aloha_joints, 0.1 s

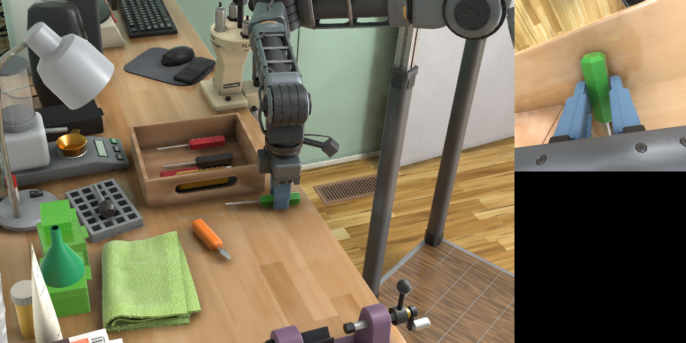R joints 72 81 -100 120 78 -93 87, 713 -142 18, -8 -9 -99, 62 78 -11, 24. Torso joints 422. Camera 1602 559 878, -62 -53 -58, -66 75 3
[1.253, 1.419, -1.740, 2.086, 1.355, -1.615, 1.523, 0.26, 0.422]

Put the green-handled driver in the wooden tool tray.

[1.248, 1.444, -1.696, 2.096, 1.398, -1.641, 1.521, 0.01, 0.422]
